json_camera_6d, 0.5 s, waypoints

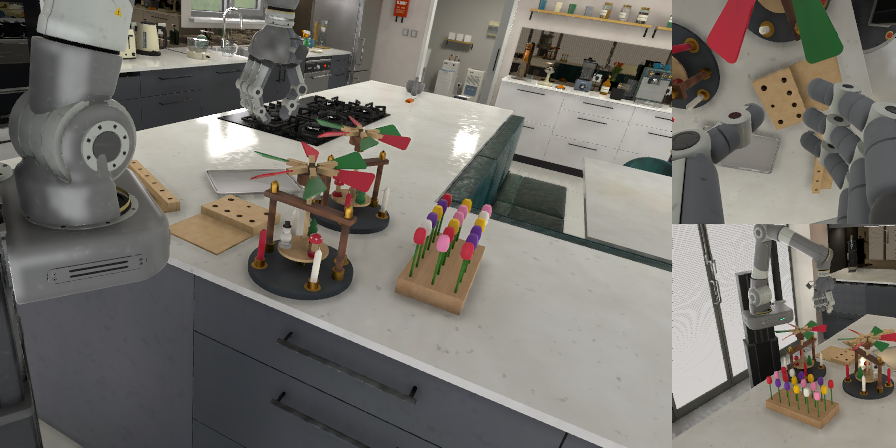R -141 -253 1051, -14 89 43, -81 14 -57, 38, tips 0 -32 176, 30 30 178, 0 29 178, -30 30 178. Base. Camera 569, 14 -89 -43
{"arm": {"position": [-0.141, -0.253, 1.051], "rotation": [0.568, 0.424, -0.705, -0.811, 0.145, -0.567], "gripper": 0.038, "thumb": [0.000, -0.032, 0.176], "index": [0.030, 0.030, 0.178], "middle": [0.000, 0.029, 0.178], "ring": [-0.030, 0.030, 0.178]}, "base": [0.000, 0.000, 0.000]}

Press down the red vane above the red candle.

{"arm": {"position": [-0.060, -0.194, 0.989], "rotation": [0.568, 0.423, -0.706, -0.811, 0.145, -0.566], "gripper": 0.039, "thumb": [0.000, -0.033, 0.175], "index": [0.030, 0.030, 0.178], "middle": [0.000, 0.030, 0.178], "ring": [-0.030, 0.030, 0.178]}, "base": [0.000, 0.000, 0.000]}
